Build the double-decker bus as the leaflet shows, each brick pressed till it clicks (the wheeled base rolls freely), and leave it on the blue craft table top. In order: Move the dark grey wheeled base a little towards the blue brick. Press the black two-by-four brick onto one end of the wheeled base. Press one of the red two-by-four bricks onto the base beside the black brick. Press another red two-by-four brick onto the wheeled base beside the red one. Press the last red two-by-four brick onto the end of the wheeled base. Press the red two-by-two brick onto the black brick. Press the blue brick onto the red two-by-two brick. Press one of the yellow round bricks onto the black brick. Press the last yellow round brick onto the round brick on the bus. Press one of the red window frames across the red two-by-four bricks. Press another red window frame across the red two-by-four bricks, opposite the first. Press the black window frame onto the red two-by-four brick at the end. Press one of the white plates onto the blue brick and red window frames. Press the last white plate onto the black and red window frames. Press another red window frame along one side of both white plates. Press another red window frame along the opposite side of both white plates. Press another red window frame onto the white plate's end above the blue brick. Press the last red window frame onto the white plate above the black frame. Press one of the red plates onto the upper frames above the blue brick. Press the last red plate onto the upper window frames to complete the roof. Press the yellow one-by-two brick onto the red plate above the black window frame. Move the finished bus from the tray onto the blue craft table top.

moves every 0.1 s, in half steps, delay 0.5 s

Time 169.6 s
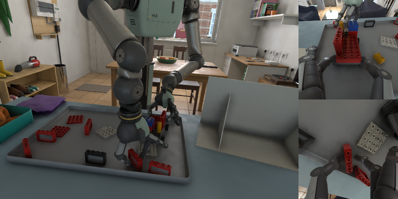C522 R494596359510599507581488557030t500475645i523601631m500523646r477603629e454487410 L515590417477543413405507529058t500540645i523418644m500464646r477416643e579549541

Rt500504500m500496500
Rt500504500m500496500
Rt500504500m500496500
Rt500504500m500496500
Rt500504500m500496500
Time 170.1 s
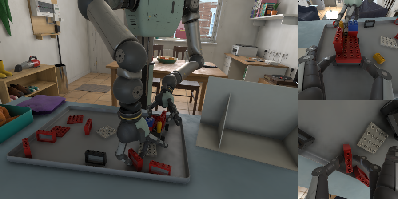C522 R494596359510599507581488557021t500480645i523600632m500518646r477603629e454487410 L515590417477543413405507529058t500540645i523418644m500464646r477416643e579549541

Rt500504500m500496500
Rt500504500m500496500
Rt500504500m500496500
Rt500504500m500496500
Rt500504500m500495500
Rt500504500
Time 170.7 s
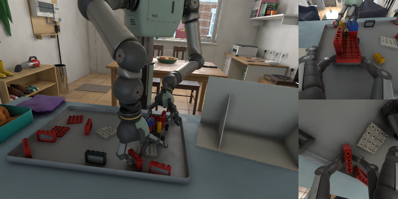C522 R494596359510599507581488557006t500487645i523600632m500510646r477603629e454487410 L515590417477543413405507529058t500540645i523418644m500464646r477416643e579549541

Rt500501499m500497498
Rt500506497i500501499m500490495r500498502
Rt500510495i500497502m500483491r500494505
Rt500512494i500494505m500482490r500492506
R501496503i500494505m500482491r500493506
R500488504i500496503m500483491r500494505
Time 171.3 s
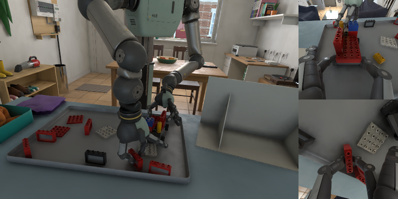C522 R494596359510599507581488557000t500490645i523600632m500507647r477603629e454487410 L515590417477543413405507529058t500540645i523418644m500464646r477416643e579549541

R501474507500502500500t500511495i500496503r500493505
R502454513500508500500e478470495
R505438521500516500500
R506422535500524500500
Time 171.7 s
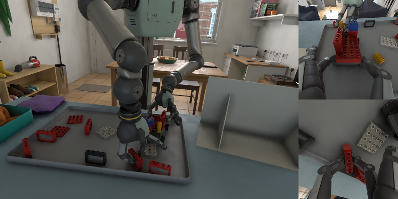C522 R494596359510599507581488557000t500491644i523594637m500505646r477595635e454487410 L515590417477543413405507529058t500540645i523418644m500464646r477416643e579549541

R511416551500530500500
R516418567500532500500
R518426582502532501500
R520438590502532501500
